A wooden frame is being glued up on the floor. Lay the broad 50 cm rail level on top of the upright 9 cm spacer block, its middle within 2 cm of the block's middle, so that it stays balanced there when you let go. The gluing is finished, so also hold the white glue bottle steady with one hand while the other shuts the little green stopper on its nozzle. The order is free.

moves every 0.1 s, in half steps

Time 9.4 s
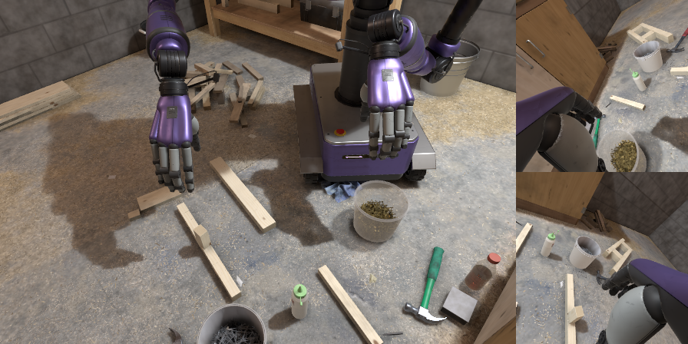C545 R426688452500600500498500400168t526482716i537682718m507683719r478684713l451681680e399585603 L579676467500600500502500600168t526518716i537318718m507317719r478316713l451319680e663666564

R499498502t500501500i500499500m500499500r500499500 L500498500
R507508509500504500500t500509501i500491501m500491500r500491500l500494504
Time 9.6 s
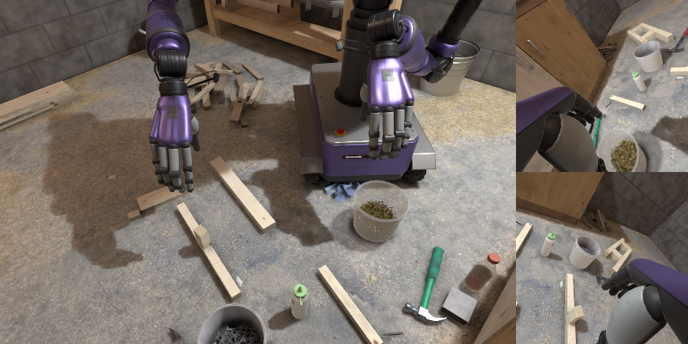C545 R426688452500600500497500400168t526483716i537681719m507683719r478683713l451681680e399585603 L579676467500600500502500600168t526518716i537318718m507317719r478316713l451319680e663666564

R514524520500512500500t500512501i500486501m500488500r500488500l500491505
R523542535500520500500t500515501i500486500m500488500r500488500l500493504
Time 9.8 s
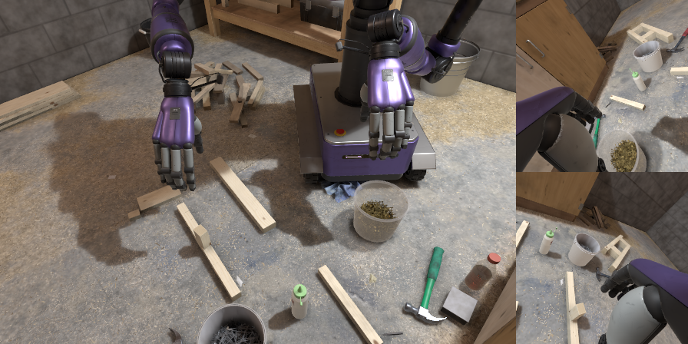C545 R427691455500600501491501400153t526492717i537670720m507673719r478674713l451674684e401588604 L579676467500600500502500600168t526518716i537318718m507317719r478316713l451319680e663666564

R531556546497526501500t500513500i500488500m500488500r500488500 L501498503
R538566553497528501500t500513500i500488500m500488500r500488500l501492504e562580537
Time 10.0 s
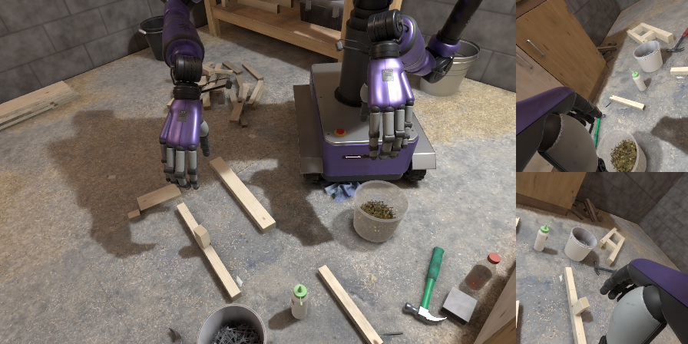C545 R430696459500600500483500401141t526499718i537664719m507668719r478669713l451671685e408597610 L579676467500600500502500600168t526518716i537318718m507317719r478316713l451319680e663666564

R541572555500530500500t500513500i500487500m500488500r500488500l501490504e541552520
R541572555501530498500t500513500i500488500m500488500r500488500l501490504e524530507
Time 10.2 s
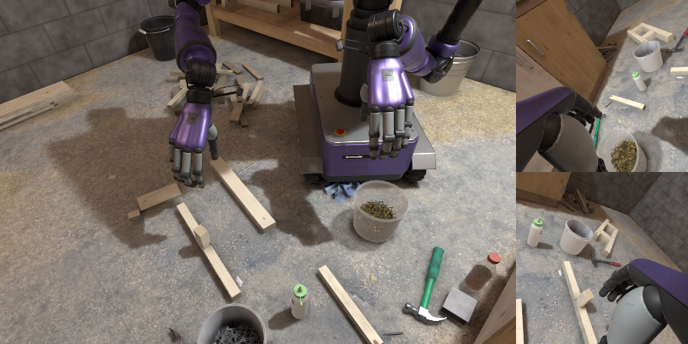C545 R435706466499600500468500405121t526509718i537654719m507658719r478659713l452664688e414603615 L579676467500600500502500600168t526518716i537318718m507317719r478316713l451319680e663666564

R540570557501530498500t500512500i500488500m500488500r500488500l500494503e521528503
R539570556501530498500t500510500i500495500m500488500r500488500l500490502e546550513
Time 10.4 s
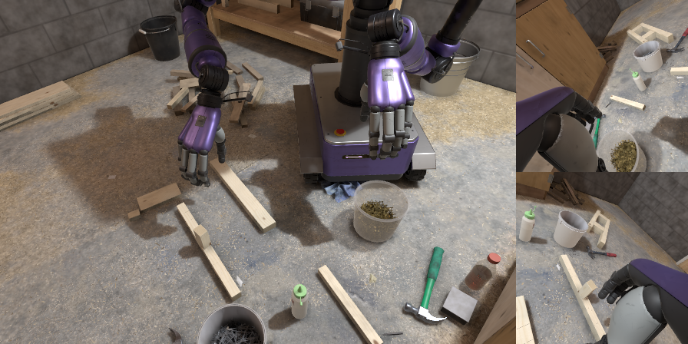C545 R438711471500600499460499408109t526515718i537649719m507652719r478653713l452661689e419607618 L579676468500600500502500600168t526518716i537318718m507317719r478316713l451319680e663666564

R540570554501530498500t500503500i500495500m500490500r500495500l500490502e580576522
R540572554503530499500t500502500i500496500m500495500r500495500l500489500e598584526
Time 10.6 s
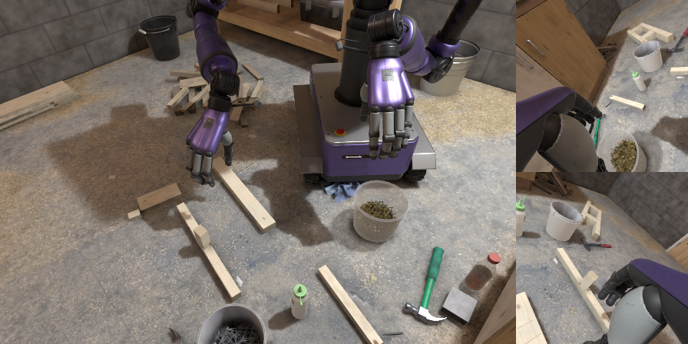C545 R443721478500600499446499416099t526519718i537645719m507644719r478647713l453647694e428614623 L579676468500600500502500600168t526518716i537318718m507317719r478316713l451319680e663666564

R541574555503530499500t500499500i500499500m500500499r500496500e610580526
R541574555503530499500t500508500i500496500m500499500e616574525
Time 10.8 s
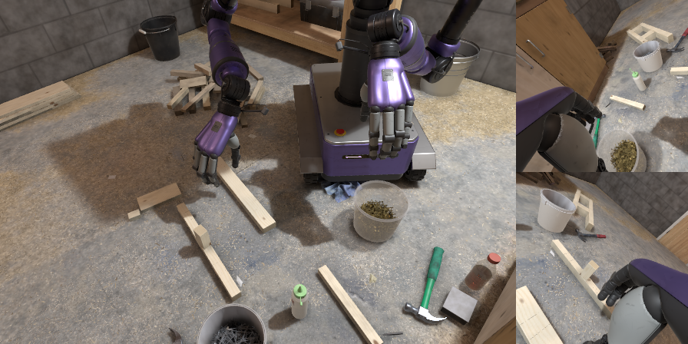C545 R448729484500600499436499423098t526519718i537644719m507644719r478644713l452645691e441622627 L579676468500600500502500600168t526518716i537318718m507317719r478316713l451319680e663666564

R542574558501530498500t500501500i500499500m500499500l499504499e619564523
R537574555503532499500t500507500i500495500m500497500l500501500e617560514
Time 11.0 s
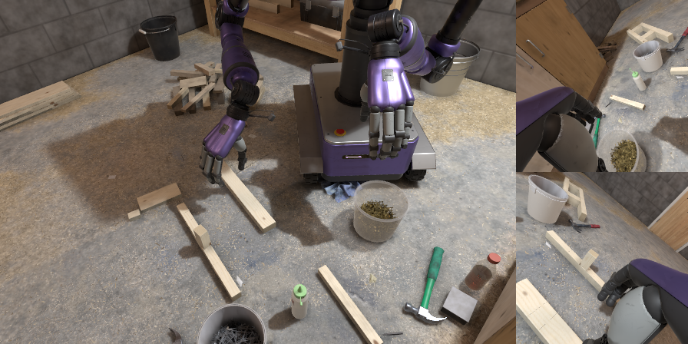C545 R452737490500600499428500431093t527523718i537642719m507643719r478643713l452648691e455629632 L579676468500600500502500600168t526518716i537318718m507317719r478316713l451319680e663666564

R532572547502530501500t500498500i500501500m500499500e612554504
R525566536502526501500t500499500i500501500e593548493
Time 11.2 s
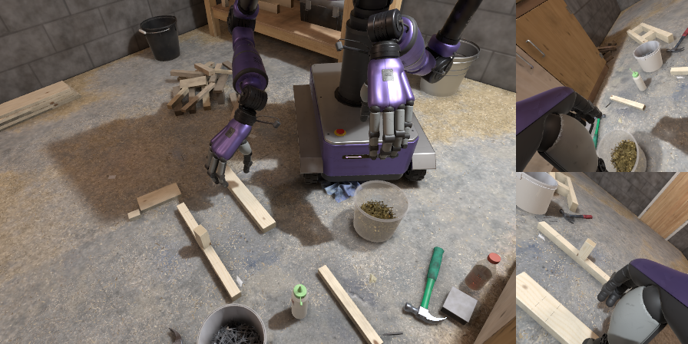C545 R454742493500600499422499438090t527524718i537640719m507642719r478643713l452647691e468634634 L579676468500600500502500600168t526518716i537318718m507317719r478316713l451319680e663666564

R514558523503520499500e567540482
R508538507501514498500e539532477
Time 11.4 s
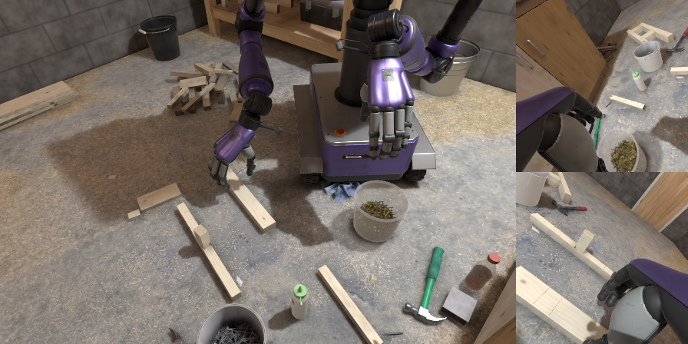C545 R456750496500600499416500445093t526522718i537642719m507642719r478643713l452647691e476637633 L579676467500600500502500600168t526518716i537318718m507317719r478316713l451319680e663666564

R502516501
hold
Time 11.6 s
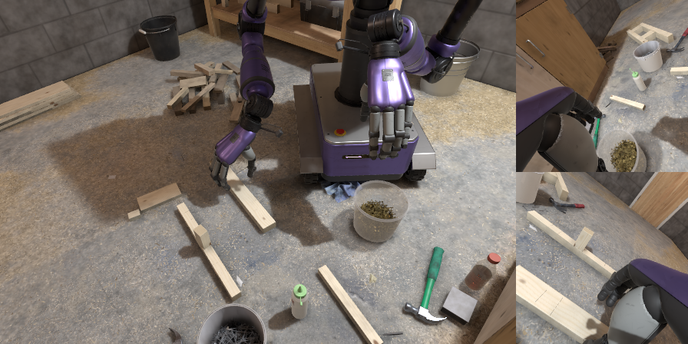C545 R456752496500600500415500447094t526522718i537642719m507642719r478643713l452647691e479639632 L579676468500600500502500600168t526518716i537318718m507317719r478316713l451319680e663666564

hold
hold
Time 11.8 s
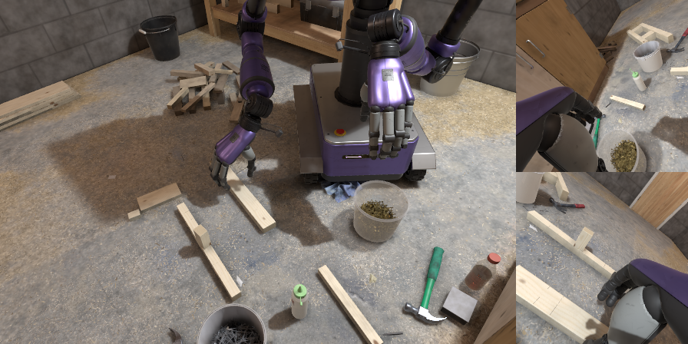C545 R456751496500600500415500447094t526522718i537642719m507642719r478643713l452647691e478639632 L579676468500600500502500600168t526518716i537318718m507317719r478316713l451319680e663666564

hold
R500518500t500503500i500497500m500497500r500497500l500496500
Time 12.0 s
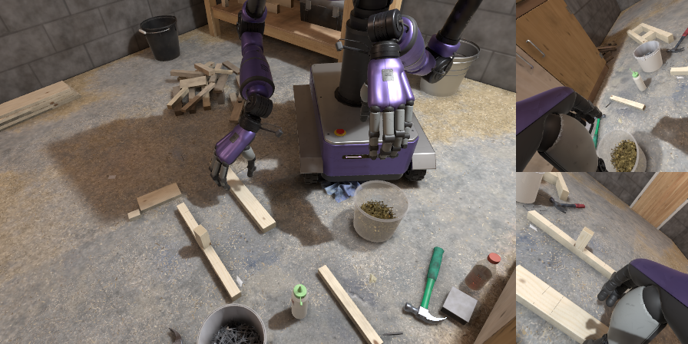C545 R456752496500600500415500447093t526522718i537642719m507642719r478643713l452647691e478639632 L579676468500600500502500600168t526518716i537318718m507317719r478316713l451319680e663666564

R499540502t500505500i500495500m500495500r500495500l500495500
R498562503r500495500l500495500
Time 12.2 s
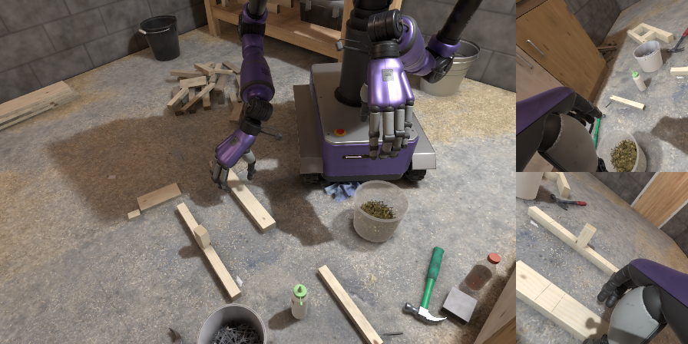C545 R456756496500600500416500446089t526524718i537640719m507640719r478640713l452643691e479640631 L579676468500600500502500600168t526518716i537318718m507317719r478316713l451319680e663666564

R499566502t500504500i500495500m500495500r500495500l500495500e510524471
R499560502t500504500i500495500m500495500r500495500l500495500e508522472
